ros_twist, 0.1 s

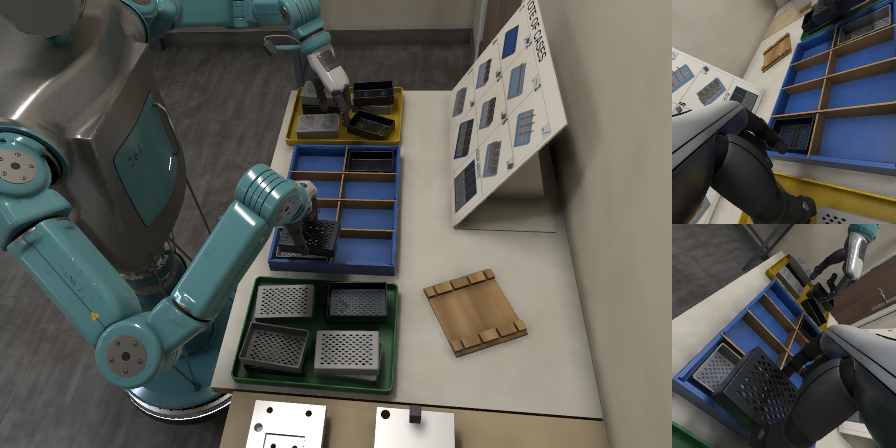R 473 -133 101, 13 -3 -99, 8 100 -2, 42, tips 15 6 125, 15 82 125, 6 45 63. L 481 197 95, 1 0 -100, -71 71 0, 37, tips 15 -11 124, 15 -83 125, 6 -44 74. Base. Camera 647 -716 826, -13 63 -76, 99 11 -8

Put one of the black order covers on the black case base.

right_twist: {linear: {x: 0.077, y: 0.210, z: -0.002}, angular: {x: -0.02, y: 0.03, z: 0.09}}
right_gripper: {position: 0.027}
right_thumb: {thumb_x: 0.000, thumb_y: 0.000, thumb_z: 0.000}
right_index: {index_x: 0.000, index_y: 0.000, index_z: 0.000}
right_middle: {middle_x: 0.000, middle_y: 0.000, middle_z: 0.000}
left_twist: {linear: {x: -0.138, y: 0.128, z: 0.002}, angular: {x: 0.02, y: 0.00, z: -0.45}}
left_gripper: {position: 0.037}
left_thumb: {thumb_x: 0.000, thumb_y: 0.000, thumb_z: 0.000}
left_index: {index_x: 0.000, index_y: 0.000, index_z: 0.000}
left_middle: {middle_x: 0.000, middle_y: 0.000, middle_z: 0.000}
cmd_vel: {linear: {x: 0.000, y: 0.000}, angular: {z: 0.00}}
